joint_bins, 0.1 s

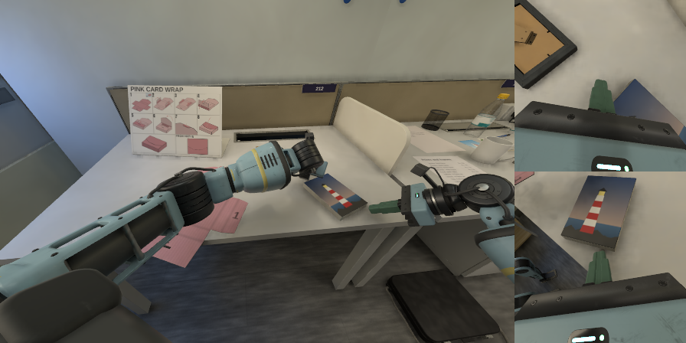R joints 96 26 -43 65 -91 79 -57, 680 -143 779, 13 70 -70, 98 -17 0, 0. L joints 107 10 -68 61 -147 66 49, 782 70 781, 70 -2 -72, -5 -100 -1, 0. Torso joints 265. Base. Camera 235 36 1178, 72 33 -61, 41 -91 0

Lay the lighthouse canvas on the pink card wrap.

127 127 128 126 128 127 126 0 126 128 127 127 127 126 129 0 128 128 128 128
